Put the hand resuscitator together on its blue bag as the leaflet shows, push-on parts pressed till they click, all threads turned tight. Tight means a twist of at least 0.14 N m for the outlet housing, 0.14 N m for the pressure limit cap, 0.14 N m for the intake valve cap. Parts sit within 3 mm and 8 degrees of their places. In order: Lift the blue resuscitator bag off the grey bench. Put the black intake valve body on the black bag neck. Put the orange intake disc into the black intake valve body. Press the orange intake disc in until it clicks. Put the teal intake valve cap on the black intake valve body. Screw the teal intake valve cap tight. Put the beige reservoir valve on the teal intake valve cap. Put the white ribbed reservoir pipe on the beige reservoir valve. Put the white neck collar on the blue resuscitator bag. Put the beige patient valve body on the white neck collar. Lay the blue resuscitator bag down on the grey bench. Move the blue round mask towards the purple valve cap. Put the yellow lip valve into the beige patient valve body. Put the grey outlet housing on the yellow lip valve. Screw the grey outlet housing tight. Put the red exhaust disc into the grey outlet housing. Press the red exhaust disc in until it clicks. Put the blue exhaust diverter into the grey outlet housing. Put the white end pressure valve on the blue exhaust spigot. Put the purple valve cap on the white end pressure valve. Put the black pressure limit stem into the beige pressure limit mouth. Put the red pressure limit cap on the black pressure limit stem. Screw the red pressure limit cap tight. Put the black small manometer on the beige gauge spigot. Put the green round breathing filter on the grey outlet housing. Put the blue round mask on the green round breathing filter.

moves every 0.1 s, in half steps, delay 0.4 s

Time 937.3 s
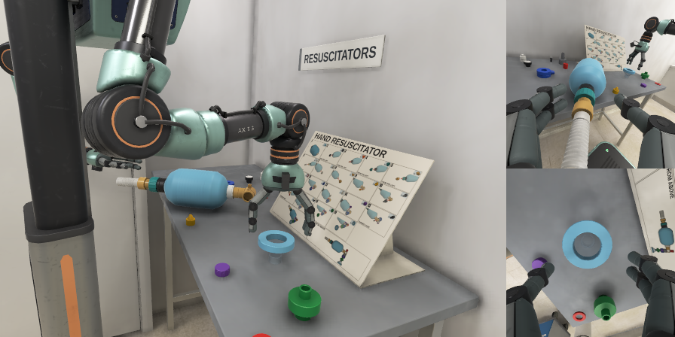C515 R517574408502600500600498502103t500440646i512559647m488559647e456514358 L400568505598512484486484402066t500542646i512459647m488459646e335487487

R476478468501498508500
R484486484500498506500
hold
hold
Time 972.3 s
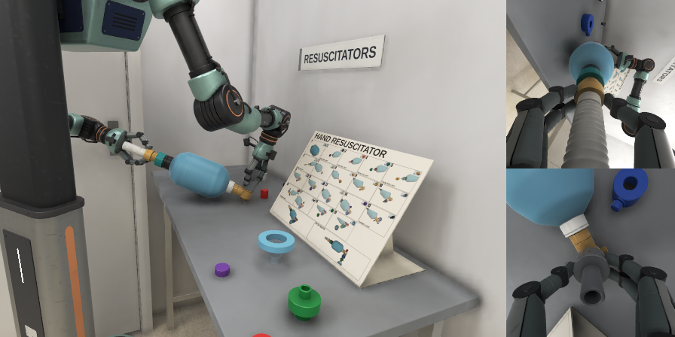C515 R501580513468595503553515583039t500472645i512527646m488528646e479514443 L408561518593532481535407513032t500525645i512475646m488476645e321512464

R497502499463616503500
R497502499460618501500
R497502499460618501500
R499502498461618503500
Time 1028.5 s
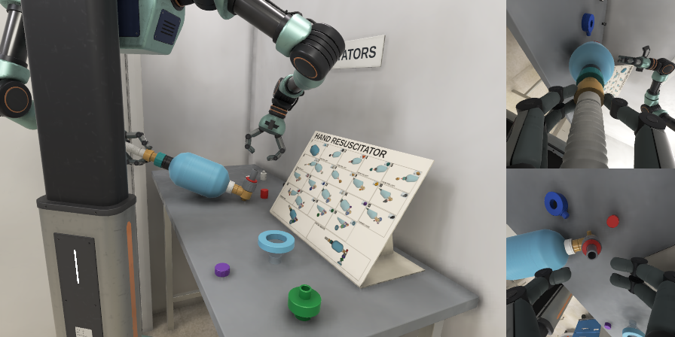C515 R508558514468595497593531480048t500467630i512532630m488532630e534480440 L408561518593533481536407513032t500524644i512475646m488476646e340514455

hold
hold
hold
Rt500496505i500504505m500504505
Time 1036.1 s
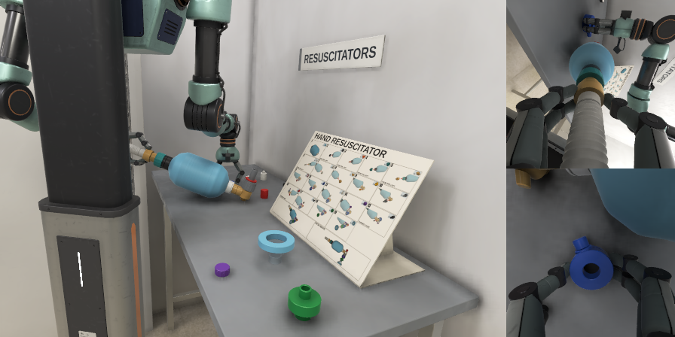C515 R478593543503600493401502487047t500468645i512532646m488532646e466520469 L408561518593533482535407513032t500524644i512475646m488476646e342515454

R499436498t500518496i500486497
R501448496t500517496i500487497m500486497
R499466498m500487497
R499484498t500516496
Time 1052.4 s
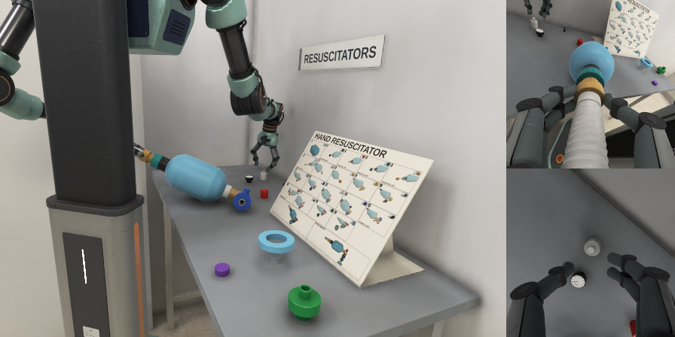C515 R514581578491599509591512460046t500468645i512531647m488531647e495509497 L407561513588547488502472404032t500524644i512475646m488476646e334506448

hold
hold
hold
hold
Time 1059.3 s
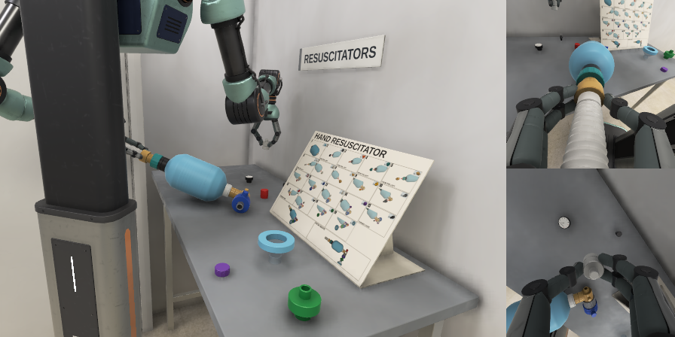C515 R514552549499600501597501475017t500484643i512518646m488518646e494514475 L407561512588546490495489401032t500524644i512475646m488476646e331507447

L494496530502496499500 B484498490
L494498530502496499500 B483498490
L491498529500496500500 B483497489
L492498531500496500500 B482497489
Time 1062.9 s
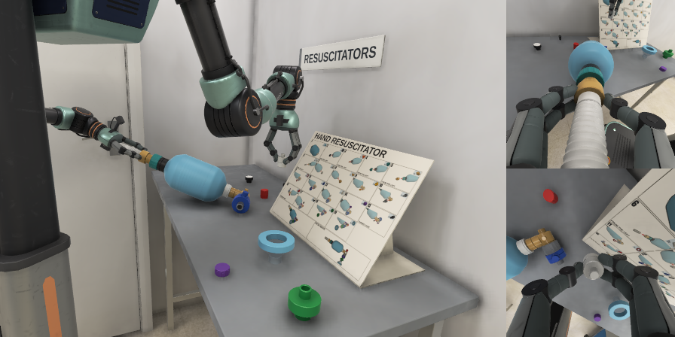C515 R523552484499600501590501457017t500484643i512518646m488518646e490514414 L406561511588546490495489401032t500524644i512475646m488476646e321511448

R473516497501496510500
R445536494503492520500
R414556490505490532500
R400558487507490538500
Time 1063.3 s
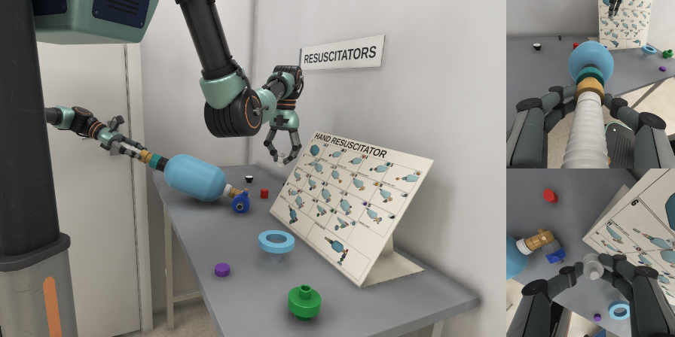C515 R523552484499600501590501457017t500484643i512518646m488518646e490514414 L406561511588546490495489401032t500524644i512475646m488476646e321511448

R411548487506492534500
R433532490504496524500
R464516494503498514500
hold
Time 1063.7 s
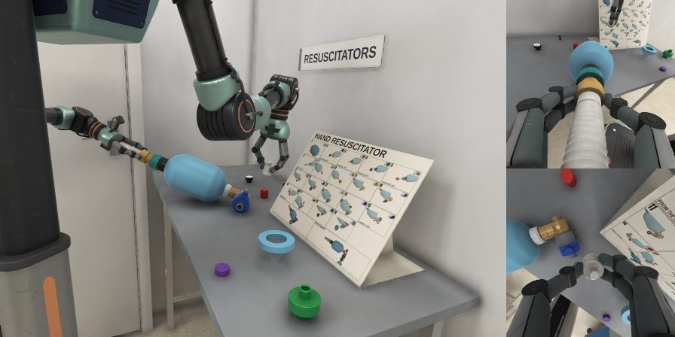C515 R510560483483599502591516462017t500484643i512518646m488518646e486516411 L406561511588546490495489401032t500524644i512475646m488476646e321511448

hold
hold
hold
hold
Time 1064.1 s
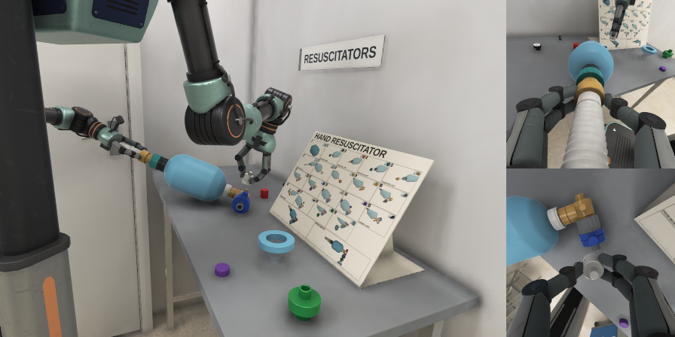C515 R498566481468595504589531465017t500484643i512518646m488518646e481518407 L406561511588546490495489401032t500524644i512475646m488476646e321511448

R503496497
hold
R501498496
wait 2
R503514516498500494500
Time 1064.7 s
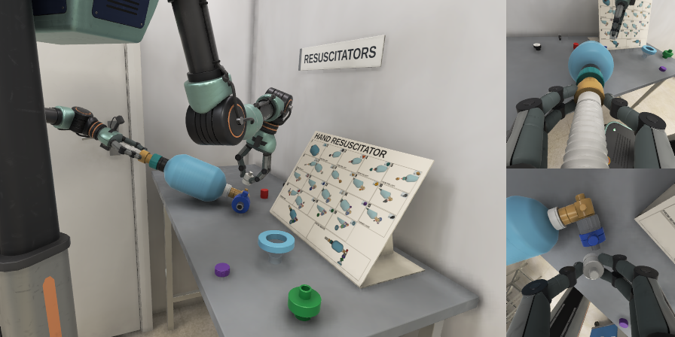C515 R498566481468595504589531465017t500484643i512518646m488518646e482518407 L406561511588546490495489401032t500524644i512475646m488476646e321511448

R504530530497500491500
R501534534497500491500
R499526522498498494500
R500514511
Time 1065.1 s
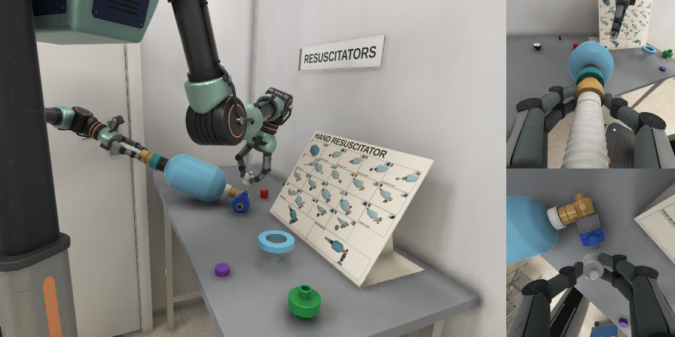C515 R498566481469595504589531465017t500484643i512518646m488518646e482518407 L406561511588546490495489401032t500524644i512475646m488476646e321511448

R500504500501500497500
hold
R499498496t500533481i500467482m500467482
hold
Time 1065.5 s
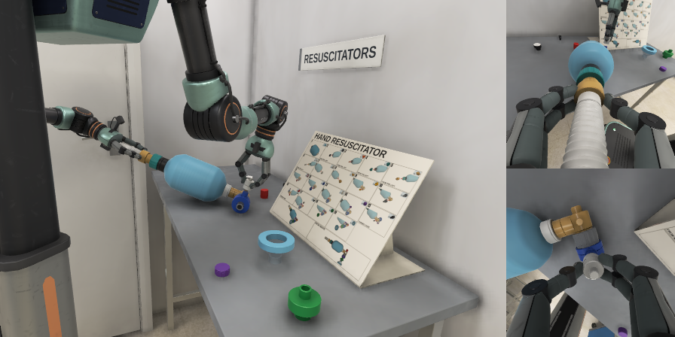C515 R499573487473596501590525465017t500484643i512518646m488518646e479517414 L406561511588546490495489401032t500524644i512475646m488476646e321511448

hold
hold
R499502498499500503500
R497504499
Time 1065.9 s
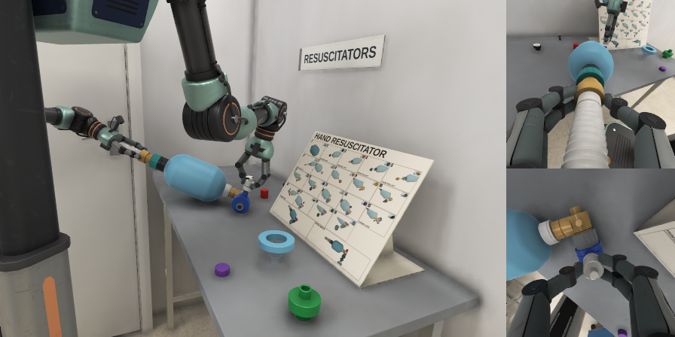C515 R499573487474597502590525465017t500484643i512518645m488517646e479517414 L406561511588546490495489401032t500524644i512475646m488476646e321511448

R497508499499500503500
R497510497
R497510497
R495508498
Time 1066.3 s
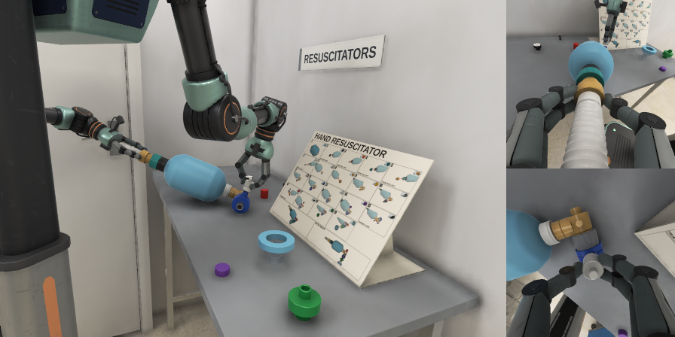C515 R499574487473596501590525465017t500484644i512517645m488517645e479517415 L406561511588546490495489401032t500524644i512475646m488476646e321511448

R495508498t500533481i500468483m500468483
R495512498
R496514499
R496516499
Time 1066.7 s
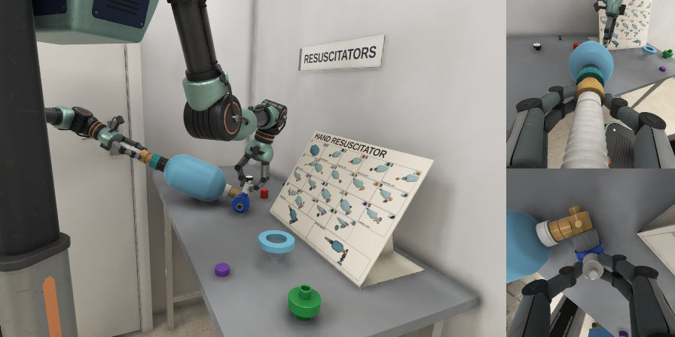C515 R498576487473596501590526465017t500484644i512517645m488517645e479516415 L406561511588546490495489401032t500524644i512475646m488476646e321511448

R493516498
R493518498
R493522498
R491524499t500536476i500470485m500470485
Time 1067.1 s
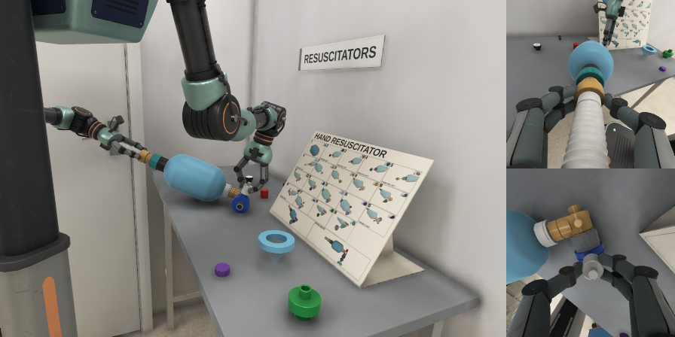C515 R498577487473596501590526465017t500484644i512517645m488517645e479516415 L406561511588546490495489401032t500524644i512475646m488476646e321511448

R490528497
R492526496
hold
Rt500534478
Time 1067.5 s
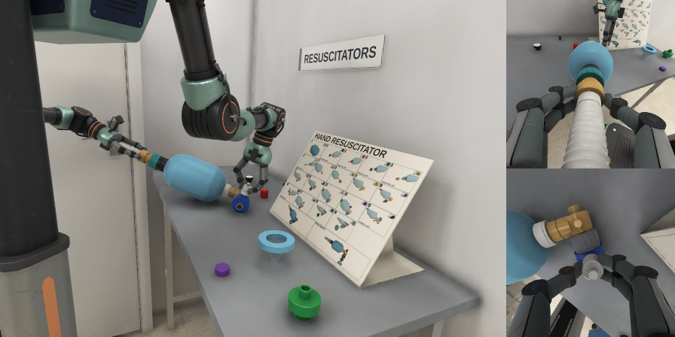C515 R497578488473596501590526465016t500484644i512517645m488517645e478516416 L406561510588546490495489401032t500524644i512475646m488476646e321511448

hold
hold
R499508496
R502494495
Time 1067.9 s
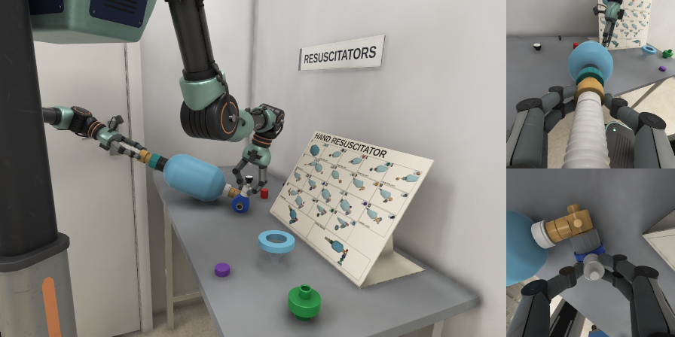C515 R497579488473596502590526465016t500485642i512518645m488518645e478516416 L406561510588546490495489401032t500524644i512475646m488476646e321511448

R505492496
R503492497
R503492497
R501492496
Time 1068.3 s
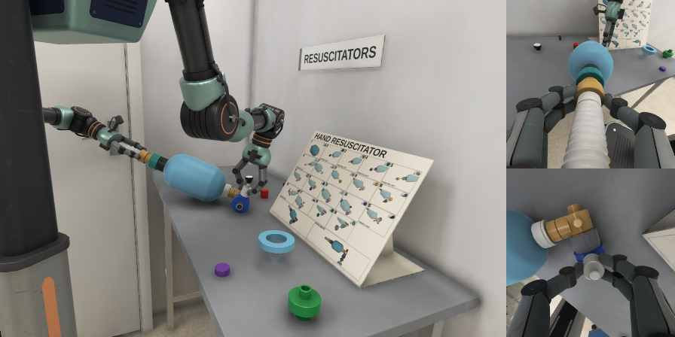C515 R497579488473596501590526465016t500485642i512518645m488518645e478516416 L406561511588546490495489401032t500524644i512475646m488476646e321511448

hold
hold
hold
hold
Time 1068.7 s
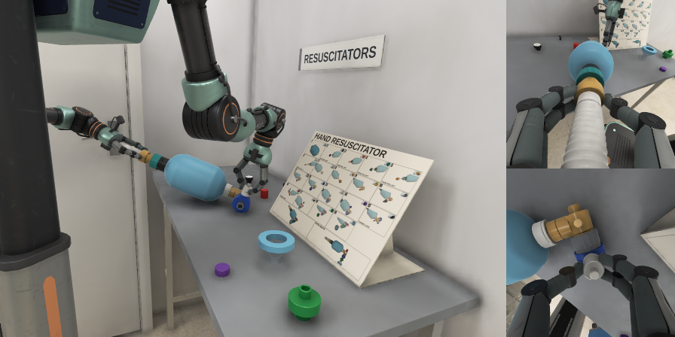C515 R497578488473596501590526465016t500485643i512518646m488518645e478517415 L406561511588546490495489401032t500524644i512475646m488476646e321511448

hold
R499498496t500529484i500474489m500474489
R499500496t500512495i500490497m500490497
Rt500499500i500501500m500501500
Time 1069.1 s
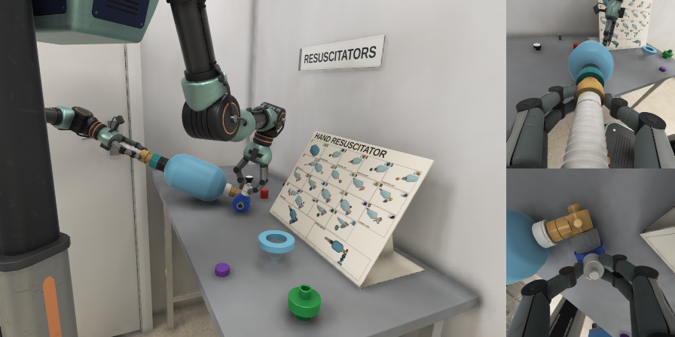C515 R497578488473596501590526465016t500485643i512518645m488518645e478516415 L406561511588546490495489401032t500524644i512475646m488476646e321511448

Rt500498500i500502500m500502500
Rt500498500i500502500m500503500
R501494497t500497500i500503500m500503500
R503490497t500490501i500508500m500508500
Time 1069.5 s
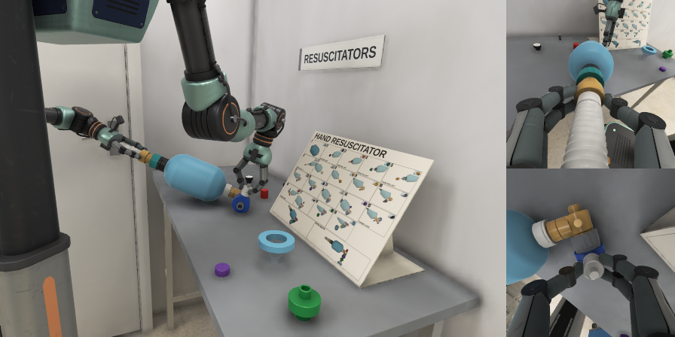C515 R497578487473596501590526465018t500484643i512519646m488519646e478517415 L406561511588546490495489401032t500524644i512475646m488476646e321511448

R505482496m500508500
R511464496t500492501m500506500
R516452497t500496501
R514462497
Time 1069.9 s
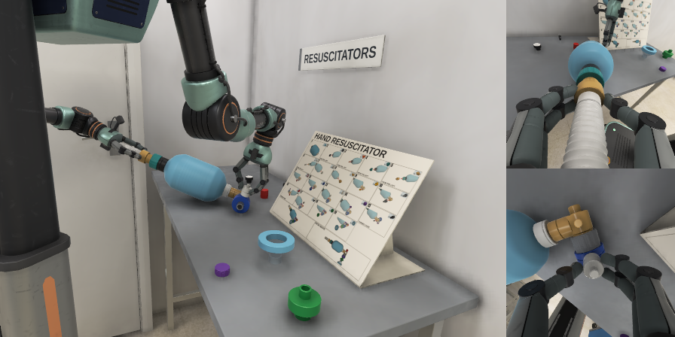C515 R497577487473596501590526465026t500480643i512523646m488523646e478516415 L406561511588546490495489401032t500524644i512475646m488476646e321511448

hold
hold
hold
R499498498t500499500
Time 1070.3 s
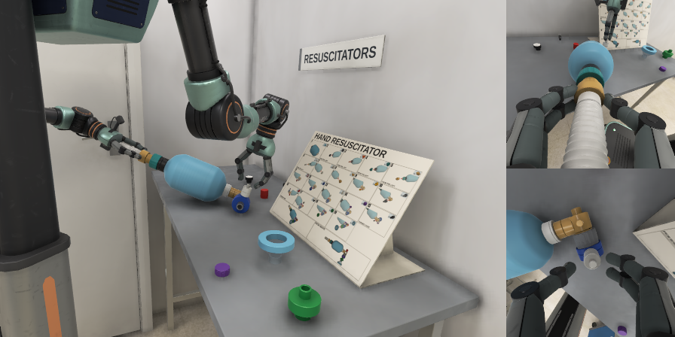C515 R500570487473596501590526465042t500471645i512529646m488529646e480516415 L406561511588546490495489401032t500524644i512475646m488476646e321511448

R500498500504500499500t500496500i500503500m500503500
R505496513516504492500
R513494530533508484500i500503500
R519480542551514478500
R524462549565518473500
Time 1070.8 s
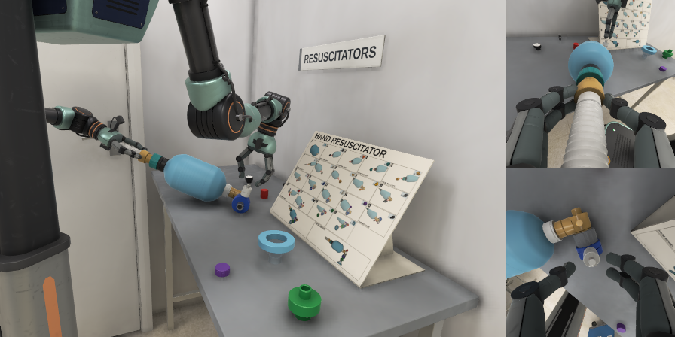C515 R500570487473596501590526465043t500470645i512529646m488530646e481516415 L406561511588546490495489401032t500524644i512475646m488476646e321511448

R525436548572520470500
R523416541572518470500
R518400528569516474500
R513396512562514476500
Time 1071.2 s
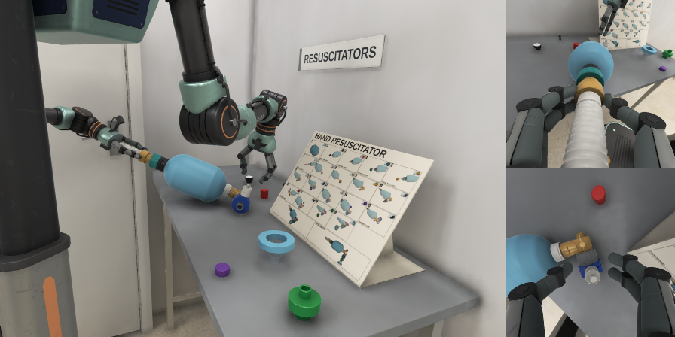C515 R503567495485595528591524465049t500467645i512532646m488532646e478518409 L406561511588546490495489401032t500524644i512475646m488476646e321511448

R504424488544508480500
R497464463524502483500
R490516436499494485500
R484554419481488488500
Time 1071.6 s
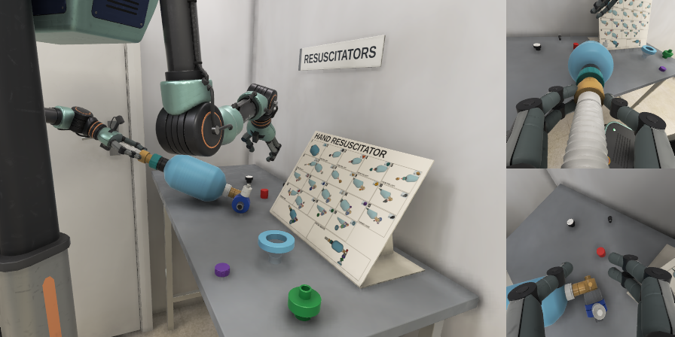C515 R508549504508571570591524466049t500466645i512532646m488532646e472520393 L406561511588546490495489401032t500524644i512475646m488476646e321511448

R479574405471484489500
R479580397467484490500
R478576395465482491500
R475570392465482491500
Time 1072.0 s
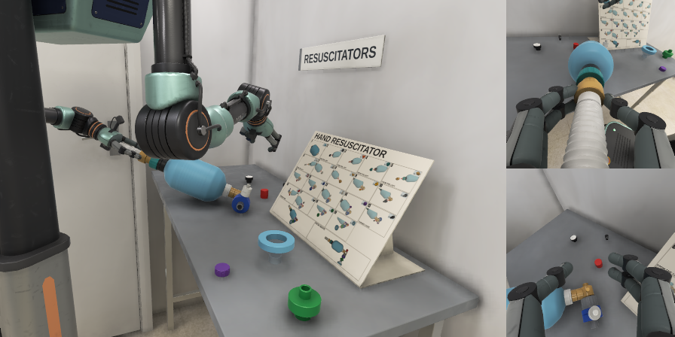C515 R507545496515561578594517469049t500466645i512532646m488532646e468519379 L406561511588546490495489401032t500524644i512475646m488476646e321511448

R473564388465480491500
R475556388466480493500
R474552384466478495500
R474548384466478495500
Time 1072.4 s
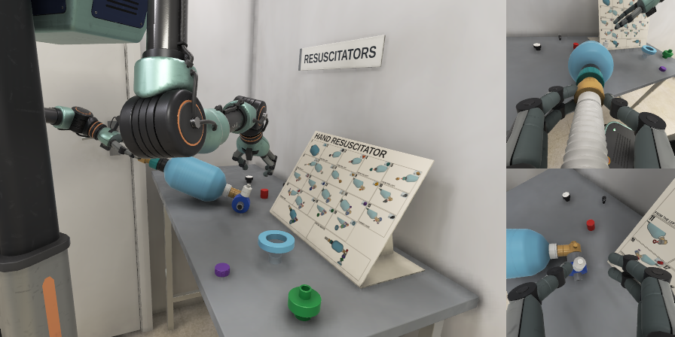C515 R503561475511577563598504478049t500466645i512532646m488532646e467515366 L406561511588546490495489401032t500524644i512475646m488476646e321511448

R473542380465476497500
R473536380465476497500
R472530378466474499500
R471524375466474499500
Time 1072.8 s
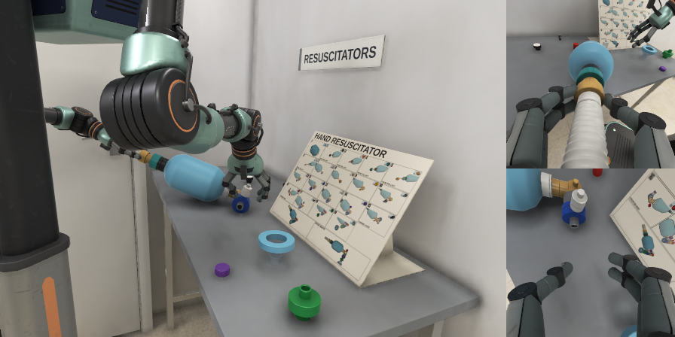C515 R498573451507589545600495493049t500466645i512532646m488532646e467509353 L406561511588546490495489401032t500524644i512475646m488476646e321511448

R472516378468474501500
R473512380469474502500 Lt500463481i500534484m500532485
R478506402473478503500
R484502429480484503500
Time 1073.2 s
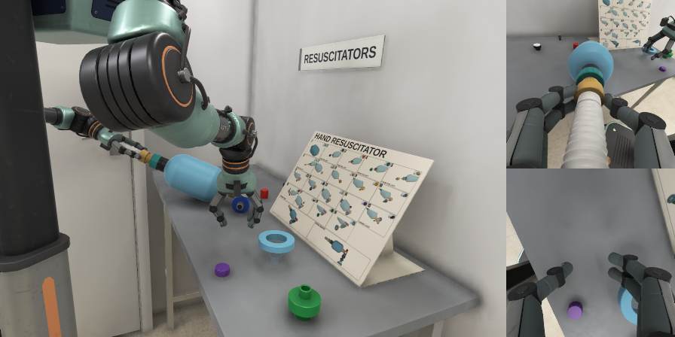C515 R492581426503597523599494512049t500466645i512532646m488532646e468501341 L406561511588546490495489401032t500524644i512475646m488476646e321511448

R492500465
hold
hold
hold
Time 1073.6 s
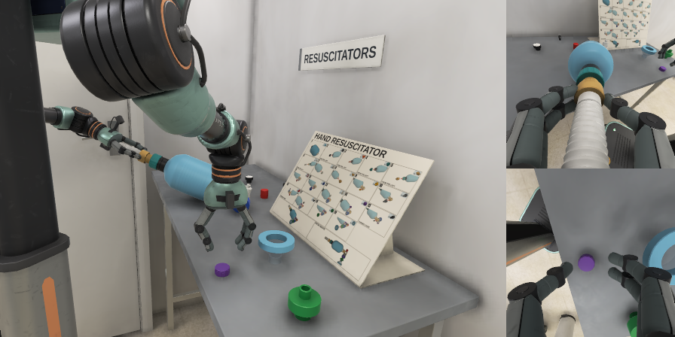C515 R487583403500600503596499529049t500466645i512532646m488532646e470492332 L406561510588546490495489401032t500524644i512475646m488476645e321511448

hold
hold
R498500501
R498502501
hold
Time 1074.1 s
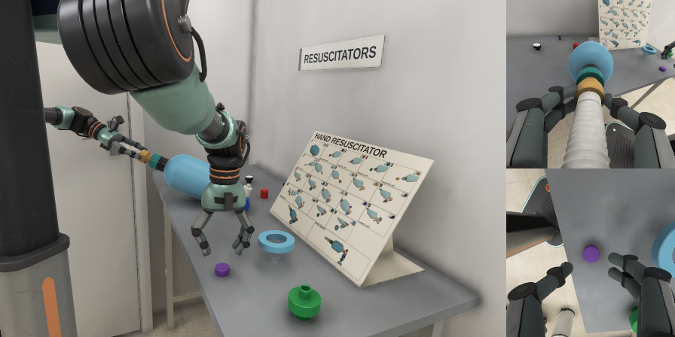C515 R486583401499600501595501531049t500466645i512532646m488532646e470490331 L406561511588546490495489401032t500524644i512475646m488476645e321511448

hold
hold
R500510500499500498500
R500524500
R498540501
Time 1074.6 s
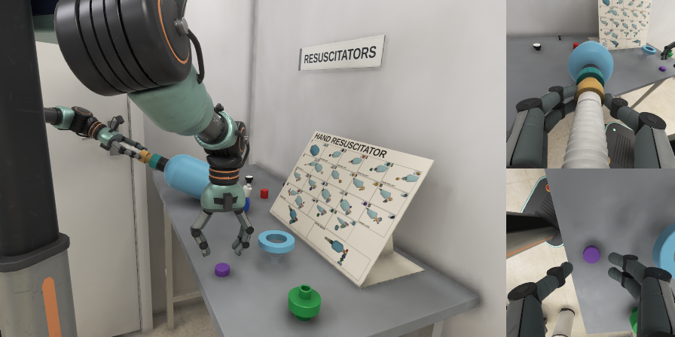C515 R486583401499600501595501531049t500466645i512532646m488532646e469490331 L406561511588546490495489401032t500524644i512475646m488476645e321511448

R499546498
R499540498
R500526500
R499512498
hold
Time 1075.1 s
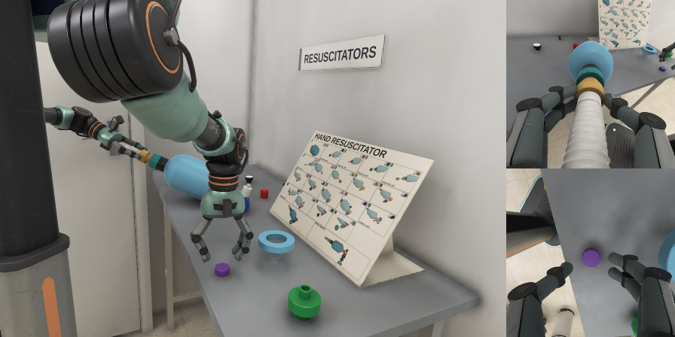C515 R486588401500600500595500531049t500466645i512532646m488532646e466493333 L406561511588546490495489401032t500524644i512475646m488476645e321511448

hold
R502500499
Rt500503500i500496500m500496500
Rt500511500i500488500m500489500
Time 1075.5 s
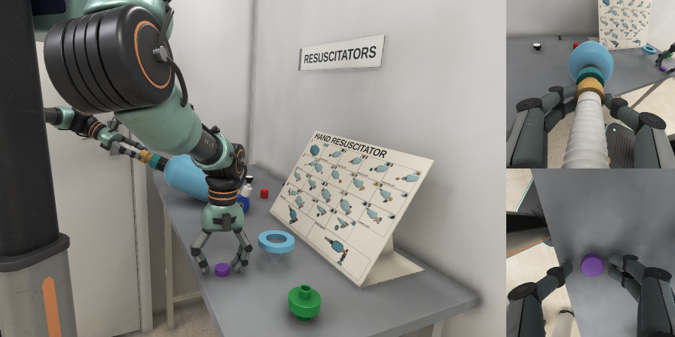C515 R486594401500600500595500531049t500466645i512532646m488532646e463496336 L406561511588546490495489401032t500524644i512475646m488476645e321511448

Rm500489500
Rt500510500i500490500m500490500
Rt500509497i500493498m500493498
Rt500523490i500481493m500482493
Rt500536480i500471486m500472487
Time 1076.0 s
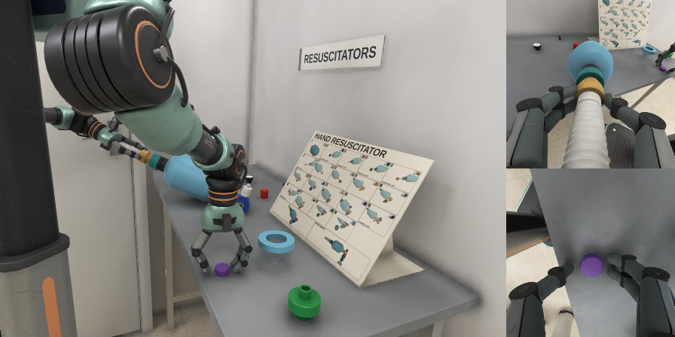C515 R486594401500600500595500531042t500470645i512528646m488529646e463496336 L406561511588546490495489401032t500524644i512475646m488476645e321511448

Rt500537478i500469485m500470486
Ri500468485m500470486
Rm500469486
hold
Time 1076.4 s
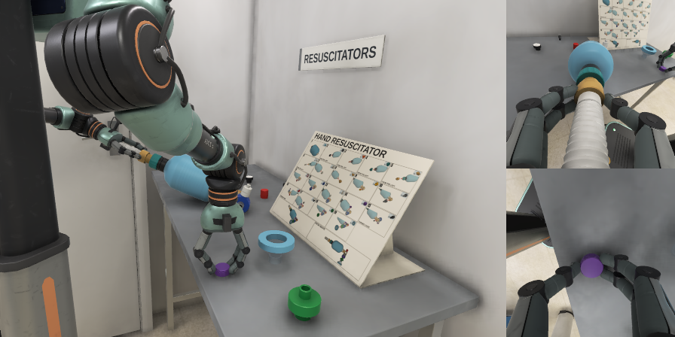C515 R486594401500600500595500531023t500479644i512520646m488520645e463496336 L406561511588546490495489401032t500524644i512475646m488476645e321511448

hold
R500484500
R502468499
R502448499
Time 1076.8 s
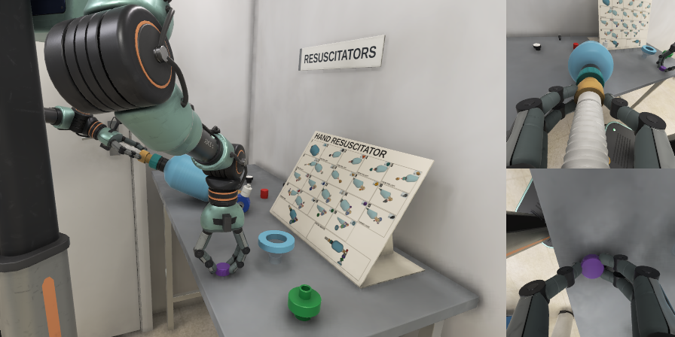C515 R486594401500600500595500531021t500481643i512519646m488519645e463496336 L406561511588546490495489401032t500524644i512475646m488476645e321511448

R501438497498502501500
R500440500
R497456499500500500500
R498476501
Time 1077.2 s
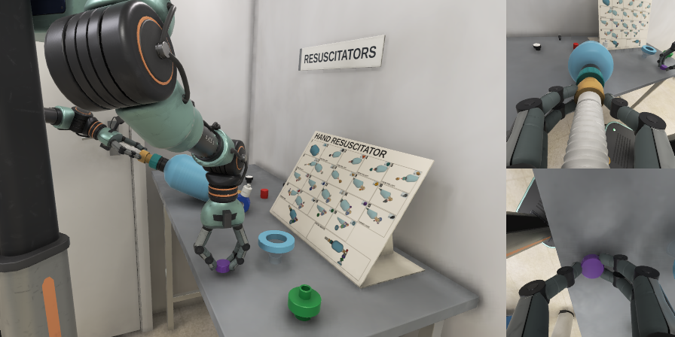C515 R486591401500600500595500531021t500481643i512519646m488519645e465494335 L406561511588546490495489401032t500524644i512475646m488476645e321511448

hold
hold
hold
hold
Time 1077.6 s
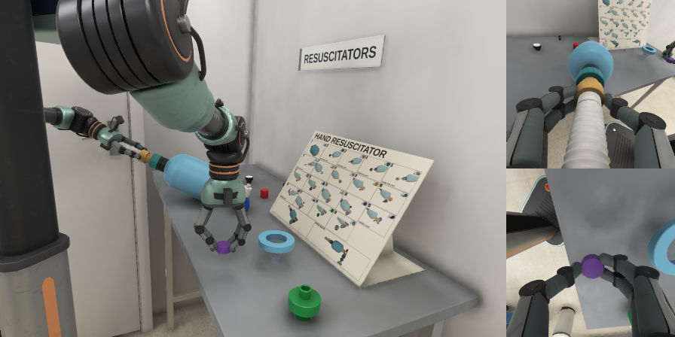C515 R486580401500600500595500531021t500481643i512519646m488519645e470489330 L406561511588546490495489401032t500524644i512475646m488476645e321511448

L501498497
L500498494 B502500501
Rt500535480i500469485 L500498489 B504501502
L500498487500502500500 B506501503
L502500489 B507502503
L501500485500502500500 B508502503
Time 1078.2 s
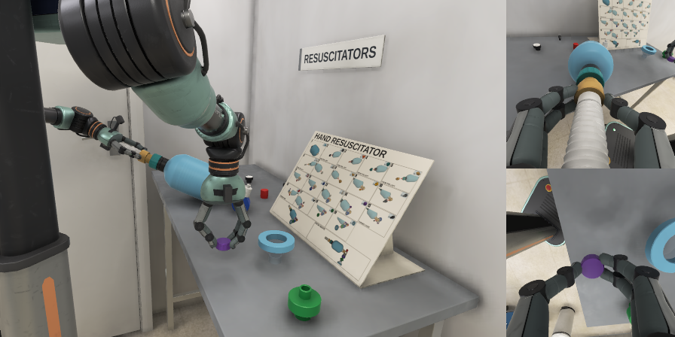C515 R486579401500600500595500531021t500481643i512519646m488519645e471489330 L406561510588546490495489401032t500524644i512475646m488476645e321511448

L502498480500502500500 B510503504
L500498477500504500500 B511502505
R499498498 L501498474 B513503506
L501498474 B513503506
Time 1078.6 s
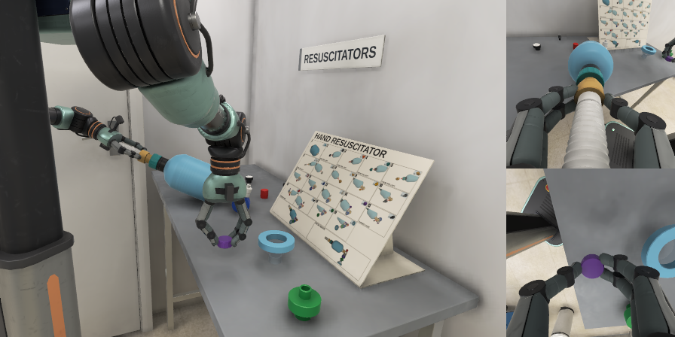C515 R487579404500600500595500531021t500481643i512519646m488519645e472489332 L406561510588546490495489401032t500524644i512475646m488476645e321511448

L503498471500504500500 B514503507
L501500468 B515503507
L501498468502504499500 B516504507
L503498465502504499500 B517504507
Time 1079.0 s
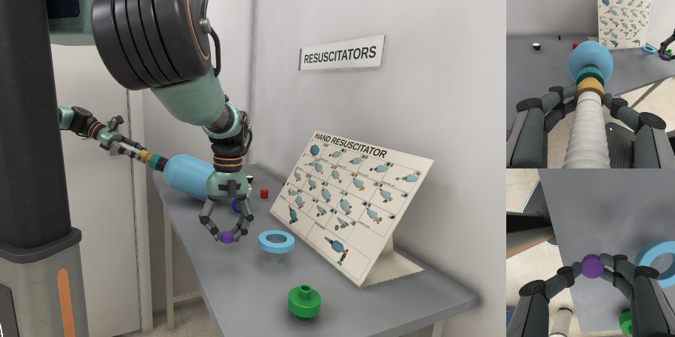C515 R488579410500600500594500533021t500481643i512519646m488519645e474489338 L406561510588546490495489401032t500524644i512475646m488476645e321511448

L503498467500504500500 B517504508
L503498465 B517504508
L503498465500504500500 B517504508
L502498463 B517504508
